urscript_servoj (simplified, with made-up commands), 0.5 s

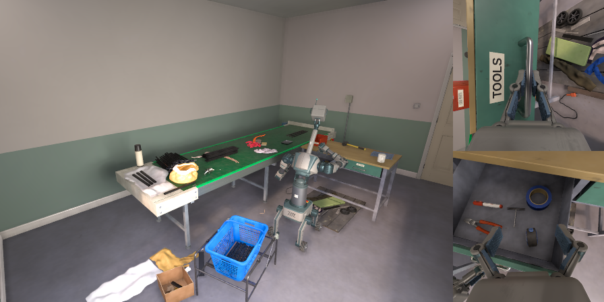R joints 113 14 -65 96 -138 94 61, 700 19 186, 71 11 -69, 15 -99 -1, 96. L joints 42 23 -6 130 -133 75 -82, 590 147 40, 67 -57 -48, -55 6 -84, 11. Torso joints 36. Base. Camera -2304 -892 1236, 72 61 -33, 64 -77 -1
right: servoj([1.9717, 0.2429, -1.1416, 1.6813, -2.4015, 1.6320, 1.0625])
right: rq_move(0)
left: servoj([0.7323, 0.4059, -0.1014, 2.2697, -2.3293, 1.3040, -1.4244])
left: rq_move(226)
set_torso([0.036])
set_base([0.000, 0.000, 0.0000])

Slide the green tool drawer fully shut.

right: servoj([1.9544, 0.4683, -1.0537, 2.0523, -2.3427, 1.6949, 1.0728])
left: servoj([0.7287, 0.4070, -0.1011, 2.2640, -2.3256, 1.3070, -1.4239])
left: rq_move(254)
set_base([0.000, 0.000, -0.0001])
